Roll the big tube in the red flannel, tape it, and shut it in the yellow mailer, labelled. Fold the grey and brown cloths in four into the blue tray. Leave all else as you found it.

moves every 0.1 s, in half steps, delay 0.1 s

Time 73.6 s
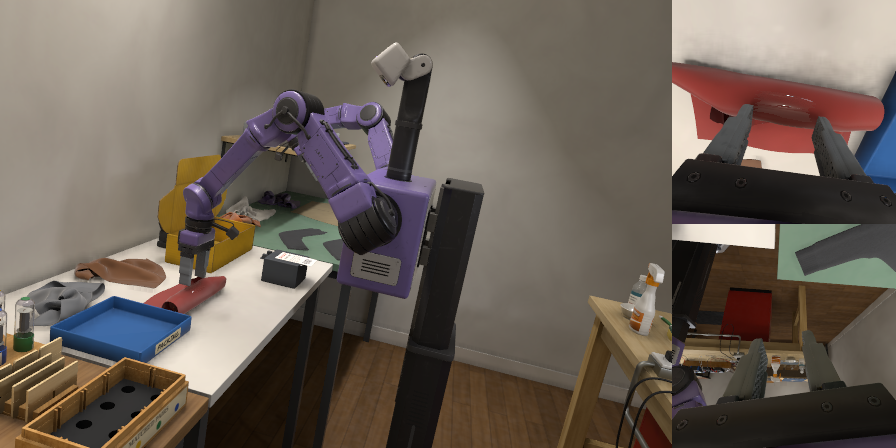C513 R496573719565575488501514599039e531514683 L429630572500600500474500404066e481514545

L535510490
L523506493
hold
hold
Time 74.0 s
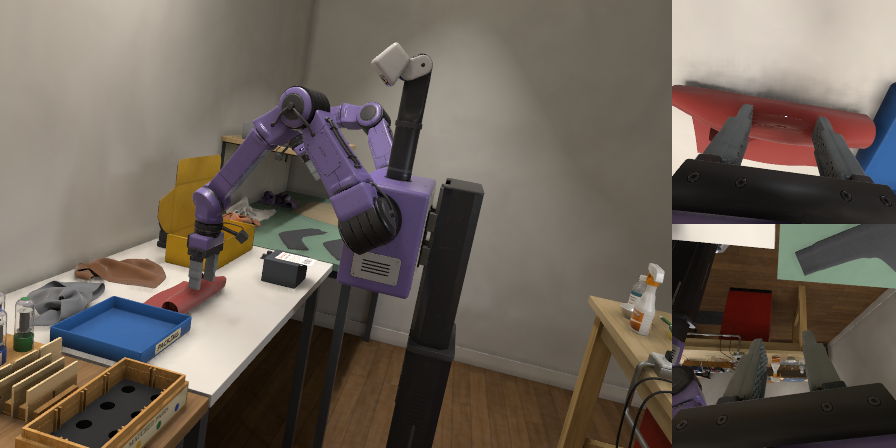C513 R496573719565575488501514599039e531514683 L434631570500600500474500404066e482512545

hold
L500500500
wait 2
L500504500
L500508500
L500516500
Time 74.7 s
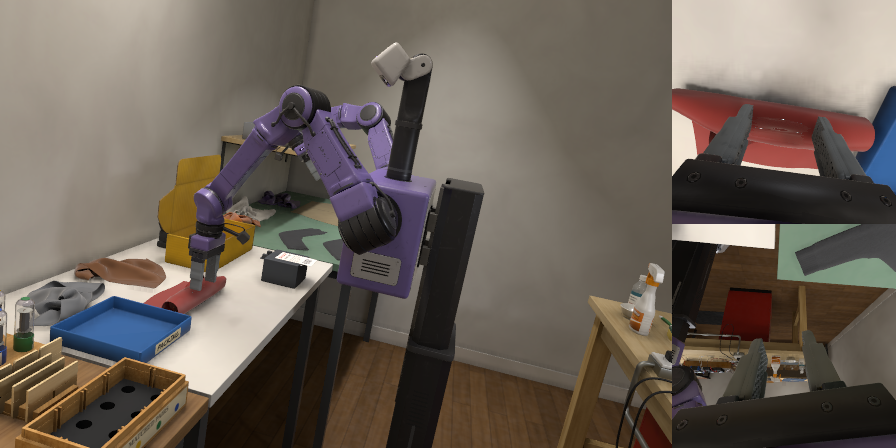C513 R496573719565575488501514599039e531514683 L434631570500600500474500404066e482512545

L498518501
L492514502
L484506503
L476500505
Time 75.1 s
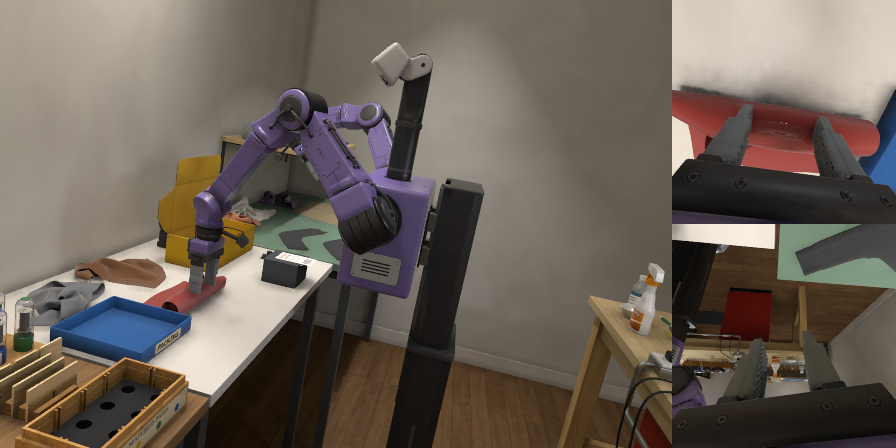C513 R496573719565575488501514599039e531514683 L434634570500600500474500404066e481514546

L475498505
L473498508
L473498508
L473500508
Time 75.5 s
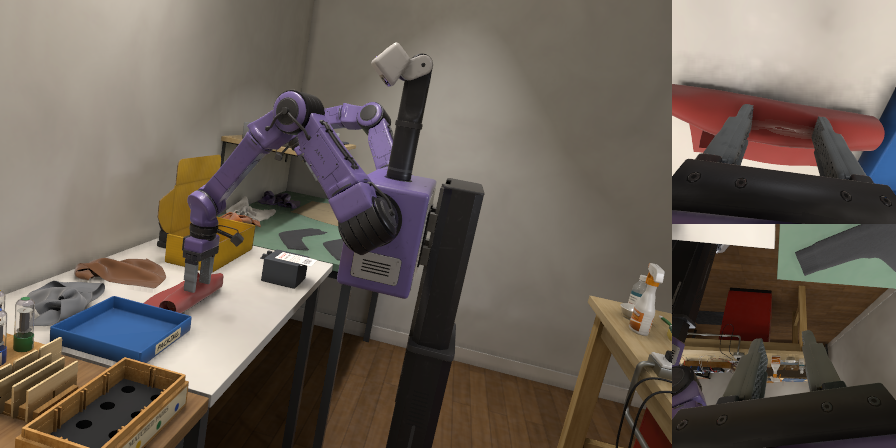C513 R496573719565575488501514599039e531514683 L429633572500600500474500404066e479516546

L473500506
L473500508
L475500505
L473500508
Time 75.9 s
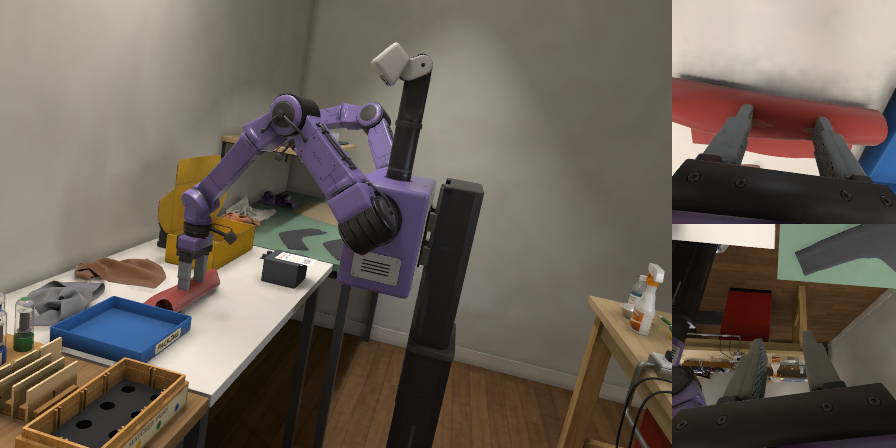C513 R496573719565575488501514599039e531514683 L425633573500600500474500404066e477518546

L473500508
L473500508
L473502508
L475502507
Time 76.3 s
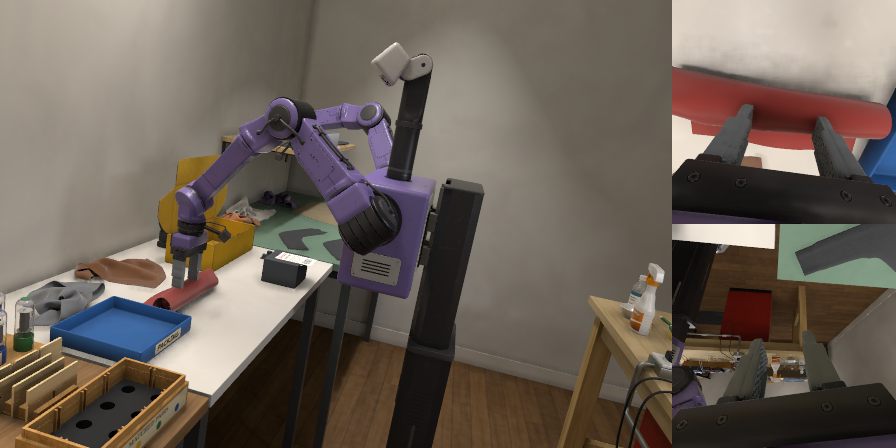C513 R496573719565575488501514599039e531514683 L422633574500600500474500404066e475519546

L475502507
L476502505
L482500503
L488500501
